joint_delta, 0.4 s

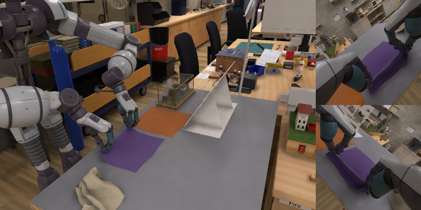R joints 67 54 -91 121 27 -61 69, 556 -134 896, 0 0 -100, 97 24 0, 0, tips 22 54 150, 30 68 153, 6 69 153. L joints 63 45 -84 118 26 -67 66, 566 58 899, 0 0 -100, -96 28 0, 0, tips 21 -48 154, 29 -65 155, 6 -60 154. Torso joints 568. Base. Camera 1164 -799 1506, -41 80 -44, 90 44 -3

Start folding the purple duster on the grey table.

R508499503503517489491500t501507498i499494498m500499500 L506501504503510495496500t502480493i500515494m501505497
